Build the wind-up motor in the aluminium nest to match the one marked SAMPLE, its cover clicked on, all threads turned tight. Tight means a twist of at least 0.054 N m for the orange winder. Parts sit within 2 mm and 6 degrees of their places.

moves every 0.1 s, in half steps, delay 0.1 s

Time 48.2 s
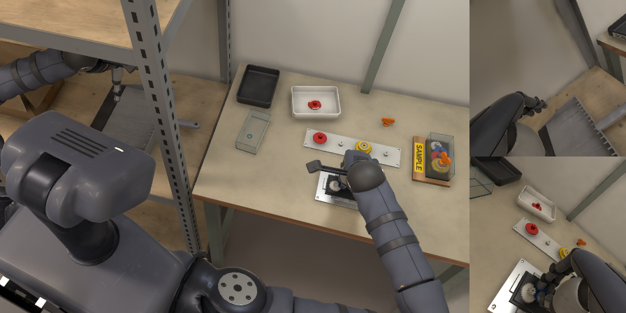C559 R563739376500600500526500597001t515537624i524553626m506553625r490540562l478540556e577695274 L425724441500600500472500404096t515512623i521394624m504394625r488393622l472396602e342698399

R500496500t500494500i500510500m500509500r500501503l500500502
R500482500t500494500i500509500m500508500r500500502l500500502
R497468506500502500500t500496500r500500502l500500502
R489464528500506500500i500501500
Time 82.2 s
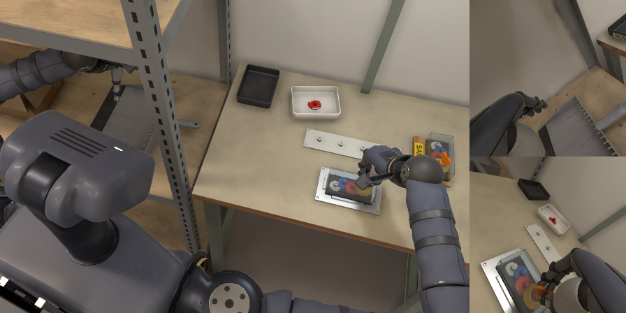C559 R574730372500600499488501599000t514539624i524553625m506555625r490543556l478542551e577684270 L425724441500600500473500404096t515512623i521394624m504394625r488393622l472396602e342698399

R500502500500584500500
R500502500500588500500
R500502500500592500500e506490537
R500502500500598500500
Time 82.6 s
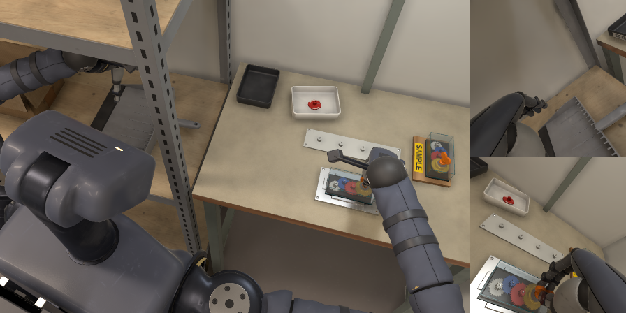C559 R574730372499600500557500582000t514539624i524553625m506555625r490543556l478542551e577683272 L425724441500600500472500404096t515512623i521394624m504394625r488393622l472396602e342698399

R500502500500606500500
R500502500499610499500e507486599
R500502500499612499500
R500502500499600499500
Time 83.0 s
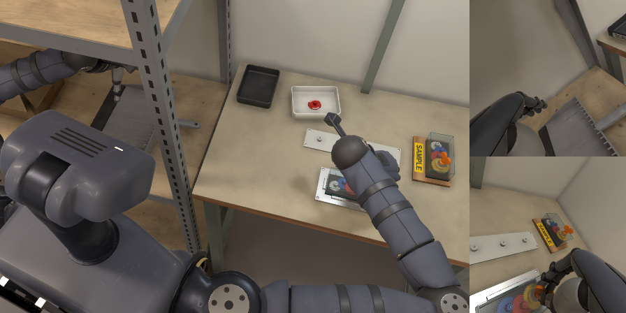C559 R575730372499600501599500516000t514539624i524553625m506555625r490543556l478542551e578681291 L425724441500600500472500404096t515512623i521394624m504394625r487393622l472396602e342698399

R500502500499558499500e494492558
hold
hold
hold
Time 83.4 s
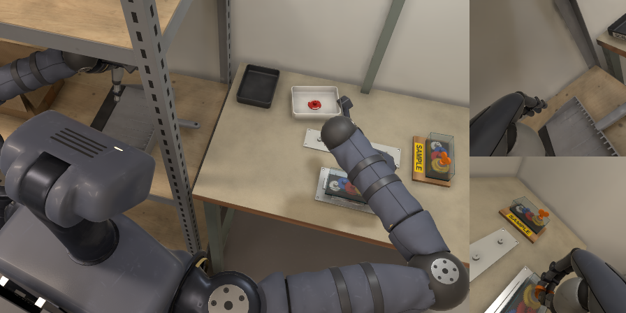C559 R575730372500600501600500491000t514539624i524553625m506555625r490543556l478542551e578680298 L425724441500600500472500404096t515512623i521394624m504394625r487393622l472396602e342698399

R500500500499496501500t501508497i499496498m500496498
R500500500500492500500t500502500i500499500m500499500
R500500500500490500500t500499500i500501500m500501500
R500496500500486500500t500498500i500502500m500503500
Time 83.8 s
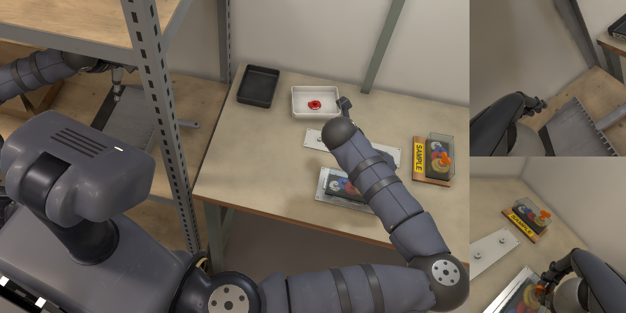C559 R575730372500600500600500496002t514538625i524555626m506556625r490543556l478542551e578680297 L425724441500600500472500404096t515512623i521394624m504394625r488393622l472396602e342698399

R499480501500476500500t500497500i500503500m500504500
R499464501500462500500t500495500i500506500m500505500r500499501l500500501
R499472499500434500500t500492500i500510500m500507500r500498504l500498504
R499490499500406500500t501493500i499508500r500499503l500499503
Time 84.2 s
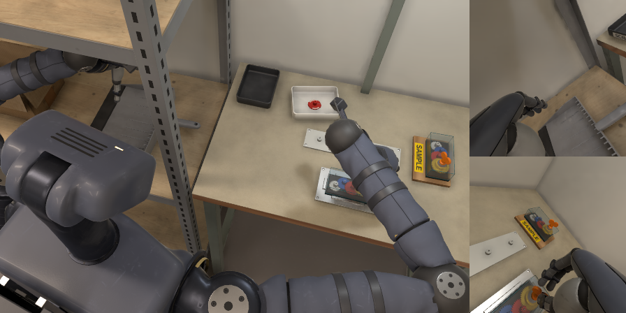C559 R574725372500600500596500527014t514533624i524561625m506562625r490542557l478541552e578679289 L425724441500600500472500404096t515512623i521394624m504394625r487393622l472396602e342698399

R500500497500392500500i499504500r500498506l501498505
R501500499501390501500r500500504l500500503
R501498499501398501500r500500504l500500503
R500498500503406500500r500500502l500500502
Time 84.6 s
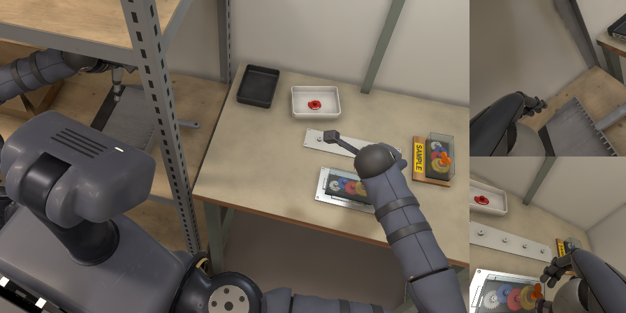C559 R574725372500600499549501587022t515528624i523565625m506565625r490541563l478540557e577683271 L425724441500600500472500404096t515512623i521394624m504394625r487393622l472396602e342698399

R500500500503410500500r500500502
R501500499501414501500e496496493
R503500500501414501500r500500502l501500501
R501500501501412501500r500499501
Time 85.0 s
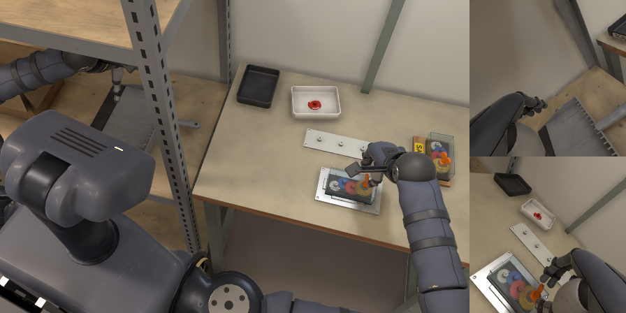C559 R574725371500600499493501600022t515528624i523565625m506565625r490541565l478540558e576683268 L425724441500600500472500404096t515512623i521394624m504394625r488393622l472396602e342698399

R500502500500408500500r500499501
R500502500500402500500l500499501
R500500500500396500500e507494582
R500500500500390500500
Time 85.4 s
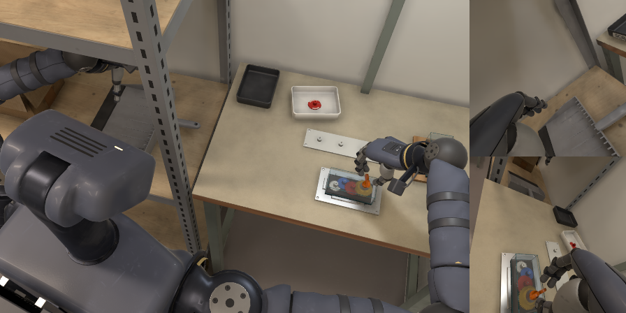C559 R574725371500600500423500564022t515528624i523565625m506565625r490540566l479539560e578683282 L425724441500600500473500404096t515512623i521394624m504394625r487393622l472396602e342698399

R501498501500388500500
R500500500499414501500
R500500500497458500500
R500500497499488499500
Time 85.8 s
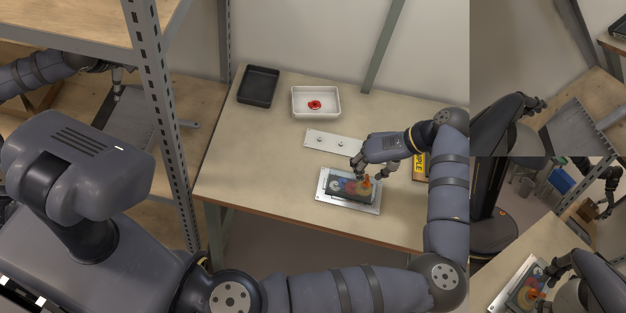C559 R575725372499600500400499510022t515528624i523565625m506565625r490540566l479539560e578683299 L425724442500600500472500404096t515512623i521394624m504394625r487393622l472396602e342698399

R500500497
hold
R500508500t500505500i500495500m500496500
R500520500
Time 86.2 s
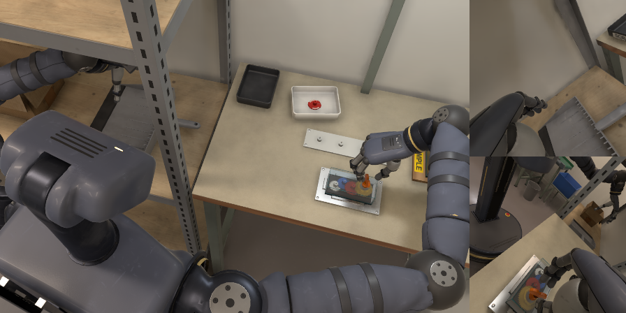C559 R575725371500600500400500509022t515528624i523565625m506565625r490540566l479539560e578683299 L425724441500600500472500404096t515512623i521394624m504394625r487393622l472396602e342698399

R501524499t500505500i500495500m500496500
R501520499t500505500i500495500m500496500
R500514500500514500500t500504500i500495500m500496500e501496487
R500506500500538500500t500505500i500494500m500495500
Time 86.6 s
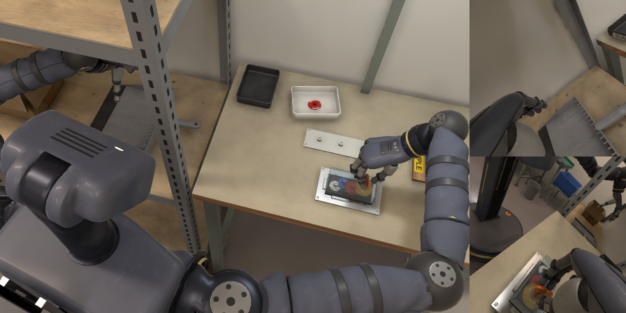C559 R575730371500600500401500513008t515535624i524557626m506559625r490540566l479539560e578684298 L425724441500600500472500404096t515512623i521394624m504394625r488393622l472396602e342698399

R499500499501566499500t500505500i500494500m500495500
R500500497501592499500t500503500i500494500m500501500
R501500499500604500500t500504498i500498499m500499499r500500499l500500499
R500502500500604500500t501509496i499497497m500496497r500500497l501500498
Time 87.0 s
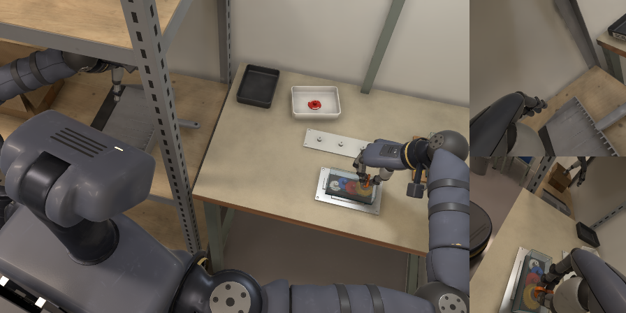C559 R575730371501600499427501568003t515538625i524553627m506559626r490540566l479539560e578684281 L425724441500600500472500404096t515512623i521394624m504394625r487393622l472396602e342698399

R500502500501600501500t502512495i498496496m499491496l501500497
R500500500503592500500m499492497r500500497
R500498500503586500500i499494498r500500497l501500497
R499498501500582500500i499492498r500500497
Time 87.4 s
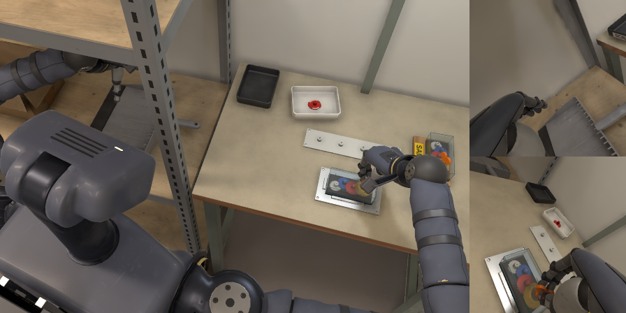C559 R575731371500600500487500599001t515539623i524554625m506556625r490540562l479539556e576685269 L425724441500600500472500404096t515512623i521394624m504394625r487393622l472396602e342698399

R497498500500582500500t501511497r500500497l501501498e497494494
R499498501500584500500r500500497l500500498
R499500501500588500500
R499500501500594500500i498494497r500501498l500500498e508490549
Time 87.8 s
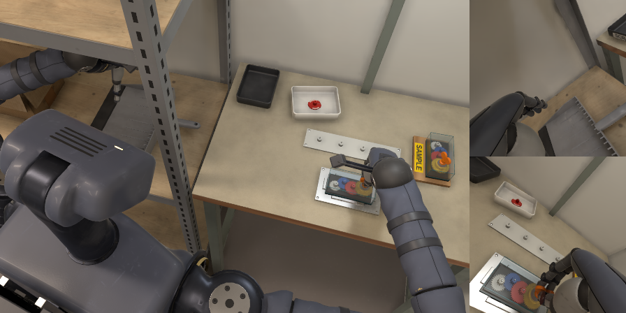C559 R574731372500600500548500588001t515539624i524553626m506556625r491540559l479539554e577684270 L425724441500600500472500404096t515512623i521394624m504394625r487393622l472396602e342698399

R499500501500600500500
R499500501500608500500
R499500501499612499500r499501499l500501499e505484607
R500500500497612500500
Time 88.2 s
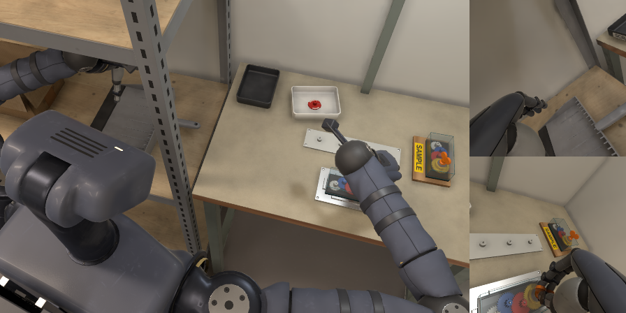C559 R575731372500600501596500528001t515539624i524554625m506556625r490541558l479540552e578681288 L425724441500600500472500404096t515512623i521394624m504394625r488393622l472396602e342698399

R499498501497582500500
R497500500497538500500r500501499l500501499
R499500499
hold
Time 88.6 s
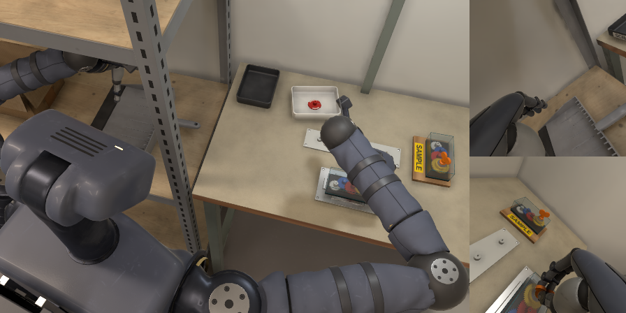C559 R575730372500600501600500491001t515539624i524554625m506556625r490542556l478541551e578680298 L425724441500600500472500404096t515512623i521394624m504394625r488393622l472396602e342698399

Rr500501499l500501500
Rt501505498i499497499m500497499
R499498499500494500500t500499500i500501500m500501500r500499500l500499500
R499496499500490500500t500498500i500502500m500502500r500499501l500499500
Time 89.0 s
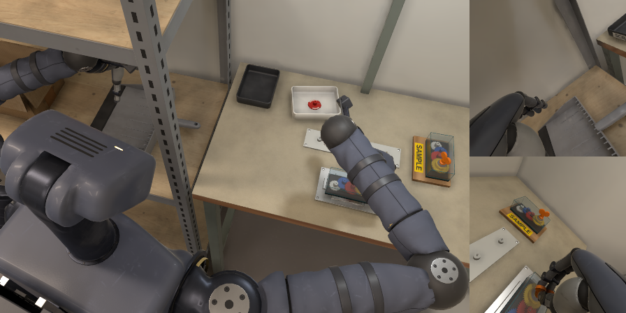C559 R574730372500600500600500493002t515539624i524555626m506557625r490542556l478542551e578680298 L425724441500600500472500404096t515512623i521394624m504394625r488393622l472396602e342698399

R500496500500488500500t500497500i500503500m500503500
R500486500500480500500t500496500i500503500m500504500
R500470500500470500500t500492500i500508500m500508500r500499502l501500501
R500472500500446500500t500493500m500505500r500499504l501499503
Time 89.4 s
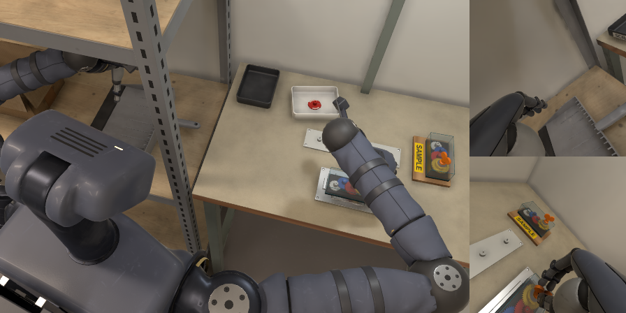C559 R574727372500600500600500508012t515534624i524560625m506562625r490541557l478541551e578680294 L425724441500600500472500404096t515512623i521394624m504394625r488393622l472396602e342698399

R501486499500414500500t500495500m500503500l501499506e501498415
R500496497500394500500i500502500r500500506
R500500497501390501500t500499500m500501500
R500500497501394501500r500500504l500499502
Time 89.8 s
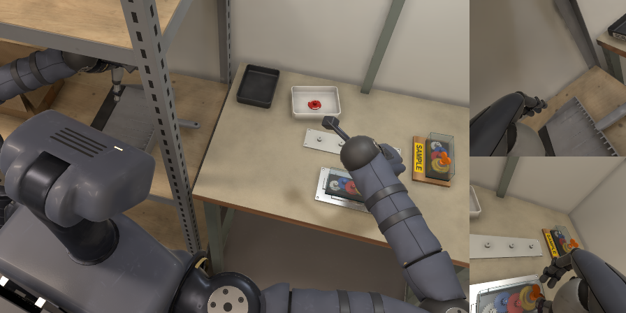C559 R574725372500600499570501572021t515529624i524565625m506565625r490541564l479540557e577681276 L425724441500600500472500404096t515512623i521394624m504394625r487393622l472396602e342698399

R501500499501402501500l500500502
R500500500503410500500l500500502
R500500500503414500500r500500501
R503500500501414501500
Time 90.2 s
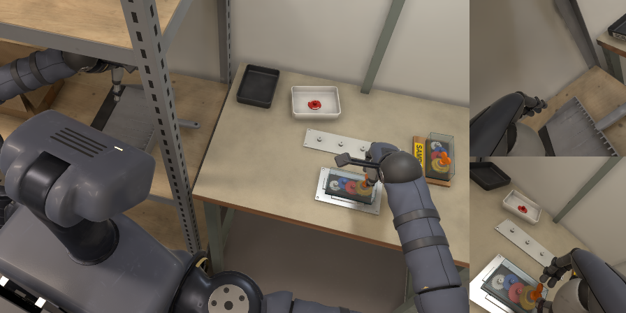C559 R574725371501600500508500600021t515529624i524565625m506566625r490540566l479539559e576683268 L425724441500600500472500404096t515512623i521394624m504394625r487393622l472396602e342698399

R503500500500412500500
R500500500500410500500
R500500500500406500500e508494555
R500500500500398500500
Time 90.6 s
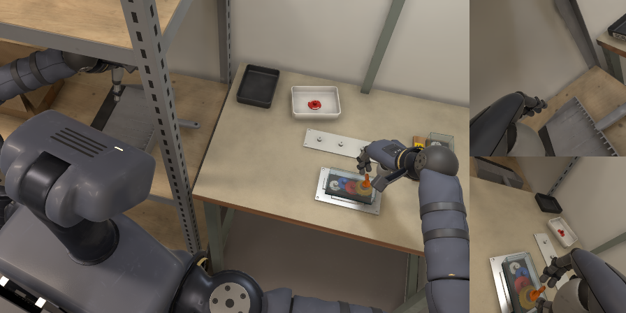C559 R575725371500600500452501587021t515529624i524565625m506566625r490540566l479539559e577684273 L425724441500600500472500404096t515512623i521394624m504394625r487393622l472396602e342698399

R500500500500392500500
R500502500499388501500e499496602
R500500500499398501500
R500498500500440500500
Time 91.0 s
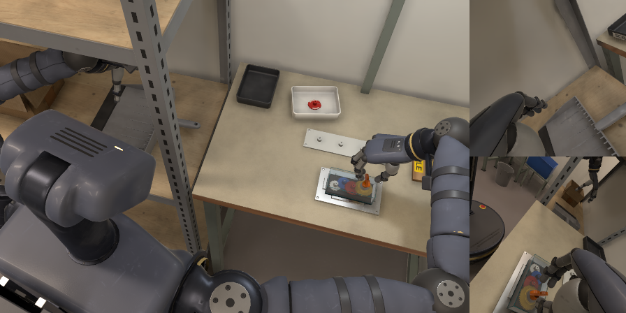C559 R575725371500600500404500526021t515529624i524565625m506566625r490540566l479539559e578683291 L425724441500600500473500404096t515512623i521394624m504394625r487393622l472396602e342698399

R499500499499480499500
hold
R501500499
R501504501t500504500i500495500m500495500
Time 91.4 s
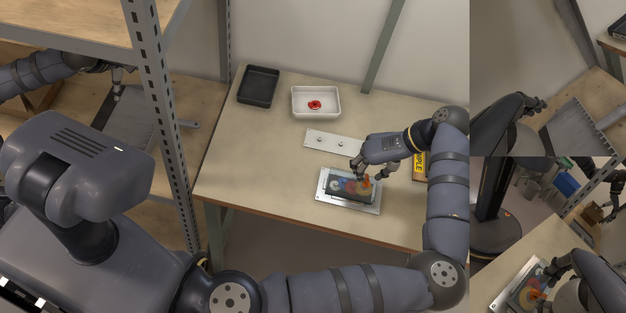C559 R575725371500600500400500509021t515529624i524565625m506566625r490540566l479539559e578682299 L425724441500600500472500404096t515512623i521394624m504394625r488393622l472396602e342698399

R501516501
R500526500t500504500i500494500m500495500
R501522499t500504500i500494500m500495500
R500514500500506500500i500494500m500495500
